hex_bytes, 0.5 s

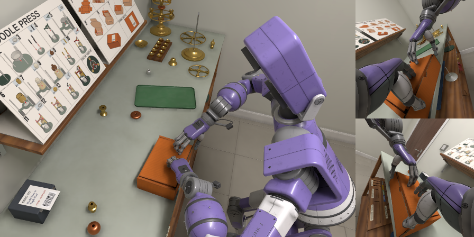R 115 904 752, -25 95 -16, -78 -30 -55, 77, tips 18 0 125, 21 92 125, 4 92 125, -13 93 121. L 79 918 634, -13 94 31, 35 33 -88, 73, tips 15 -2 124, 21 -89 126, 4 -91 126, -13 -92 122. Base. Camera 1000, 6 69 72, 100 -8 0

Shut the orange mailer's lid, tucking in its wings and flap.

80080080080080080037C8008008008008008008008008008008008007FC82285B8008008003D68008008008017E37F780B80C7F9800800800800800800
